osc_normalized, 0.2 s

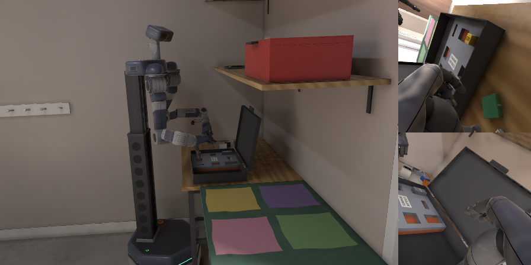R 354 -301 203, 29 44 -85, 47 70 53, 96, tips 15 -12 123, 21 106 124, 4 106 125, -13 107 122, -28 104 102. L 329 242 97, 40 -8 -91, 11 99 -4, 37, tips 15 -11 124, 15 -83 125, 7 -44 74, -10 -40 66, -21 -39 59. Base. Camera 544 -1938 721, -13 96 -25, 99 12 -4

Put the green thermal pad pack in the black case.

[0.000, 0.000, 0.000, 0.000, 0.000, 0.000, -1.00, 0.000, 0.000, 0.000, 0.000, 0.000, 0.000, 0.000, 0.000, 0.000, 0.000, 0.000, 0.000, 0.000, 0.000, 0.000, 0.000, -0.016, -0.058, 0.000, -0.112, -0.133, 0.22, 0.000, 0.000, 0.000, 0.000, 0.000, 0.000, 0.000, 0.000, 0.000, 0.000, 0.000, 0.000, 0.000, 0.000, 0.000, 0.000, 0.000, 0.000]
